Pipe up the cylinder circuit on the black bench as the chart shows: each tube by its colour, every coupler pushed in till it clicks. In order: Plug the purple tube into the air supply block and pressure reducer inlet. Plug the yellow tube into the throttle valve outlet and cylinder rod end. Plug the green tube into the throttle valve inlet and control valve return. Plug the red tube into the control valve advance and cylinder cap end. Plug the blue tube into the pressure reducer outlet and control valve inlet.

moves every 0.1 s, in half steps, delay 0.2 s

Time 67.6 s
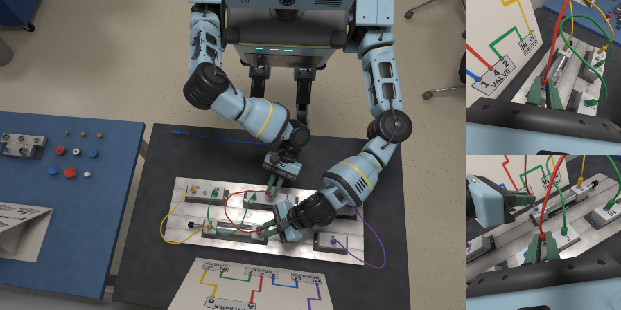C567 R505761322464561429411500545012e463684376 L494763292423561482478500598012e590723358

R502504498 L498504502500500502500
R502510496 L496508506
R502514496 L496510506502500502500
R502514496 L498510504
R500516498 L498512502
R500516500 L500514502
R500516500 L500514500
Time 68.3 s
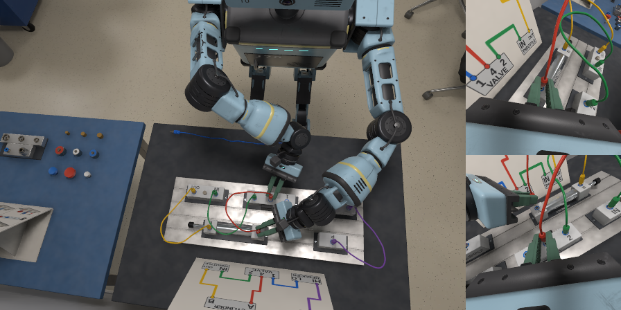C567 R505764321464561430411500545012e464686375 L493765293422560483478499597012e590725358

R500516500e496516496 L500514500
R500516502502500498500e494522494 L500516500
R500520500e490524492 L500520500500500498500
R500526500504500498500e490524496 L500526500
R500528502 L500528500502500496500
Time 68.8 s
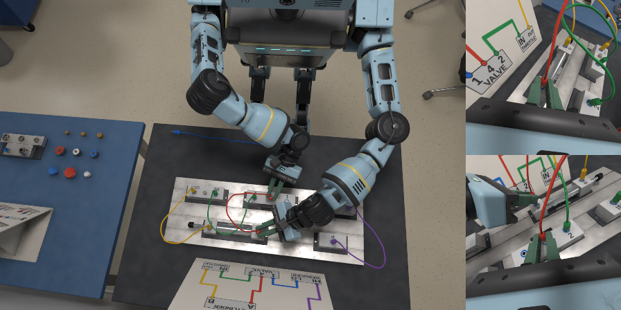C567 R505767321464561429411501545012e464690374 L493768293422560483478499598012e590727358

R500530502506500498500 L500532500502500494500
R500528500 L500534500
L500528500
hold
hold
